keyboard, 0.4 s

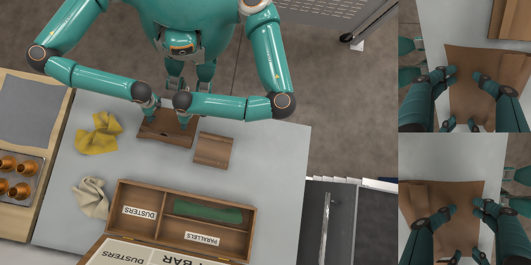R -188 928 248, 0 100 -1, 20 1 98, 29, tips 0 -23 145, 12 23 146, -12 22 146. L -50 928 218, 0 100 -1, -22 -1 -98, 28, tips 0 23 145, 12 -22 146, -12 -22 147. Base. Camera 1804, 0 99 17, 100 0 0

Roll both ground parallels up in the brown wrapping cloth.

R> f8 i1 L> d1 f8 i1
